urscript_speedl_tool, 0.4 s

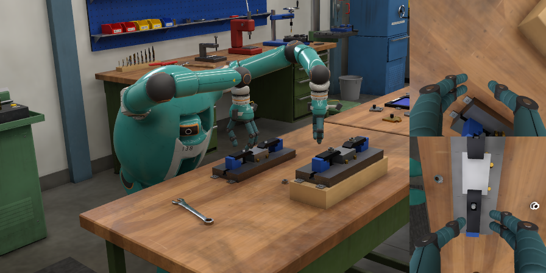R 101 557 1766, -1 100 2, 78 2 -62, 41, tips 0 -30 145, 12 29 147, -12 28 146. L 393 585 1888, 0 100 0, -14 0 -99, 36, tips 0 27 146, 12 -26 147, -12 -26 147. Base. Camera 665, -1 28 96, 100 5 0

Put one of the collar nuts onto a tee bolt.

speedl(in_tool([-0.014, 0.131, 0.010, 0.01, -0.04, -1.69]), a=5) # right
rq_move(171) # right
set_thumb([0.000, 0.000, 0.000]) # right
set_index([0.000, 0.000, 0.000]) # right
set_middle([0.000, 0.000, 0.000]) # right
speedl(in_tool([0.000, 0.000, 0.000, 0.00, 0.00, 0.00]), a=5) # left
rq_move(181) # left
set_thumb([0.000, 0.000, 0.000]) # left
set_index([0.000, 0.000, 0.000]) # left
set_middle([0.000, 0.000, 0.000]) # left
set_base([0.000, 0.000, 0.000])
